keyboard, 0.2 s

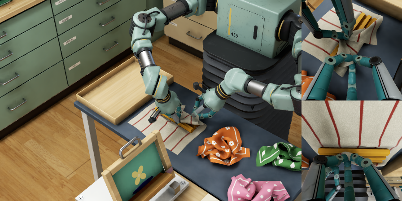R 34 1286 1362, 28 91 31, -33 -21 92, 9, tips 0 -18 140, 3 -7 146, -6 -10 146. L 111 1286 1360, -60 79 12, -22 -31 92, 0, tips 0 8 143, 7 -1 142, -5 -2 142. Base. Camera 1324, -3 66 75, 100 5 0

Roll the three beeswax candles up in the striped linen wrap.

R> z34 L> d3 r9 s7 i2 q1 l4 z27
